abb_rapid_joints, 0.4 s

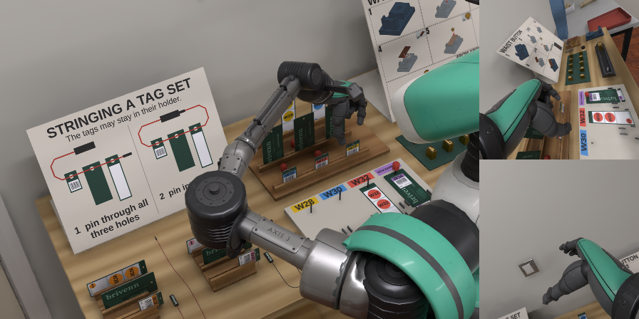R joints 95 83 -41 140 -128 75 -58, 457 -237 1324, 80 49 -34, 59 -75 31, 96, tips 15 -12 123, 21 106 124, 4 106 125, -13 107 122, -28 104 102. L joints 98 17 -86 94 106 -57 -7, 405 -149 1003, -17 -6 -98, -13 99 -4, 37, tips 15 -9 124, 15 -78 125, 6 -44 74, -10 -40 66, -21 -39 60. Torso joints 237. Camera -266 766 1995, 54 -49 -69, -71 -70 -7
T_ROB_R: MoveAbsJ [95.2,82.9,-41.5,139.6,-127.6,74.8,-58.1], vmax, fine, tool0;
T_ROB_R: g_MoveTo 96.0;
T_ROB_R: Set_thumb [14.9,-12.0,123.1];
T_ROB_R: Set_index [21.1,105.6,124.2];
T_ROB_R: Set_middle [3.9,106.3,125.3];
T_ROB_R: Set_ring [-12.5,106.7,121.6];
T_ROB_R: Set_little [-28.1,104.4,102.2];
T_ROB_L: MoveAbsJ [98.5,17.1,-85.5,93.7,105.7,-56.7,-6.6], vmax, fine, tool0;
T_ROB_L: g_MoveTo 37.1;
T_ROB_L: Set_thumb [15.3,-8.6,124.2];
T_ROB_L: Set_index [15.3,-77.9,125.2];
T_ROB_L: Set_middle [6.2,-43.6,74.0];
T_ROB_L: Set_ring [-10.0,-40.2,65.8];
T_ROB_L: Set_little [-21.0,-38.7,59.9];
Set_torso [237.0];

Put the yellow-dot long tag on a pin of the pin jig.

T_ROB_L: MoveAbsJ [101.2,17.5,-86.5,89.7,101.6,-53.9,9.7], vmax, fine, tool0;
T_ROB_L: g_MoveTo 14.8;
T_ROB_L: Set_thumb [15.2,-24.9,124.3];
T_ROB_L: Set_index [15.4,-63.9,125.3];
T_ROB_L: Set_middle [6.2,-43.6,74.1];
T_ROB_L: Set_ring [-10.1,-40.1,65.9];
T_ROB_L: Set_little [-20.7,-38.7,59.8];
